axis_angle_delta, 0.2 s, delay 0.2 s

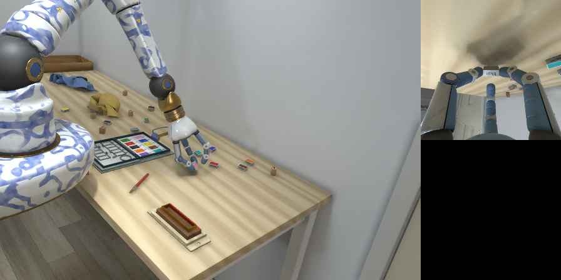R 512 -83 36, 30 -39 -87, 95 19 24, 31, tips 0 -24 147, 21 13 146, -20 11 145. Base. Camera -121 -761 517, 65 65 -40, 74 -67 12

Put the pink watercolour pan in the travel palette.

position: -0.4 0.4 -0.5; rotation: -0.79 -0.61 0.00 14.6; gripper: 2.8; thumb: 0.0 0.2 -0.1; index: -0.2 -0.3 -0.1; middle: 0.0 0.0 0.0
base: 0.0 0.0 0.0
